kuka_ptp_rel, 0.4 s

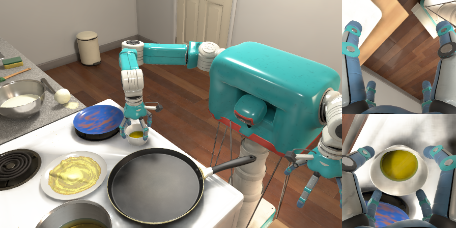R joints 76 64 -59 107 94 -96 64, 451 -261 50, -1 1 -100, 100 -10 -1, 94, tips 0 -54 123, 54 0 123, 0 53 123, -53 0 123. L joints 65 85 -31 127 -67 108 -28, 329 332 149, 0 0 -100, 0 -100 0, 126, tips 0 73 123, 73 0 123, 0 -73 123, -73 0 123. Torso joints 400. Camera 936 430 731, -56 -58 -59, -73 69 1

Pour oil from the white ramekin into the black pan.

R: PTP_REL {A1 -1.90, A2 -0.31, A3 -0.78, A4 0.59, A5 -1.85, A6 1.69, A7 0.13}
R: GRIP(82.2)
R: SET_thumb({thumb_x 0.0, thumb_y 4.6, thumb_z 0.0})
R: SET_index({index_x -4.9, index_y 0.0, index_z 0.0})
R: SET_middle({middle_x 0.0, middle_y -5.5, middle_z 0.0})
R: SET_ring({ring_x 5.5, ring_y 0.0, ring_z -0.1})
